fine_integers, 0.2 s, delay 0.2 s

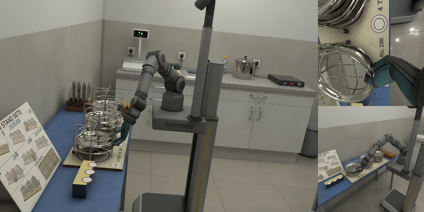R 375 488 912, 74 58 -36, -30 -19 -93, 3, tips 13 31 104, 18 47 105, 4 47 105. Base. Camera 247 1860 1511, -6 -96 -29, -99 3 10
37502,48757,91159,-17602,9012,-5722,294,1287,3147,10370,1807,4715,10543,389,4687,10479,0,0,0

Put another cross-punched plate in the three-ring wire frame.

37458,48752,91210,-17602,9010,-5715,1650,1222,2533,10393,1809,5618,10453,390,5308,10500,-1,-4,0
